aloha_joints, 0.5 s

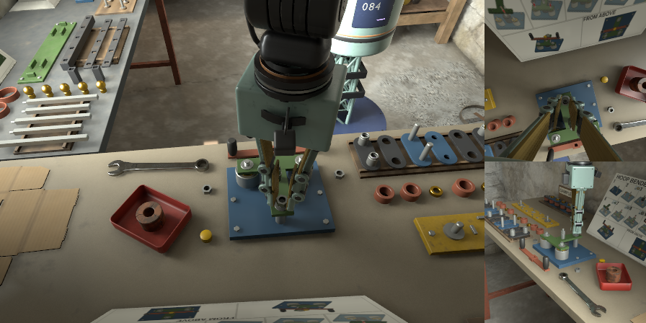R joints 26 56 80 0 45 -4, 861 -403 100, 0 0 -100, -37 -93 0, 20. Torso joints 166. Camera 1179 -469 562, -65 0 -76, 6 100 -5
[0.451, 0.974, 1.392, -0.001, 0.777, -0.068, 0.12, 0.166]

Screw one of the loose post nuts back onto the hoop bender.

[0.452, 0.978, 1.386, 0.004, 0.780, 0.727, 0.00, 0.166]
